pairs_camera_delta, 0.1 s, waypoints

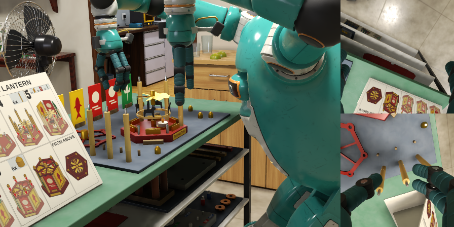R -155 -78 1257, 9 97 22, 70 10 -70, 40, tips 0 -29 145, 12 28 146, -12 28 146. L 24 -48 922, 4 97 25, -9 25 -96, 126, tips 0 75 145, 12 -74 147, -12 -74 147. Base. Camera 445, -4 -97 -26

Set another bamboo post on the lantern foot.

R: position x=-5 y=+15 z=-14 rotation rx=+0.0 ry=+4.6 rz=+1.7 grip=-1 thumb thumb_x=+0 thumb_y=+0 thumb_z=+0 index index_x=+0 index_y=+0 index_z=+0 middle middle_x=+0 middle_y=+0 middle_z=+0 | L: position x=-1 y=-1 z=+0 rotation rx=+0.1 ry=+0.0 rz=+0.0 | base forward=+0 left=+0 turn_left=+0.0
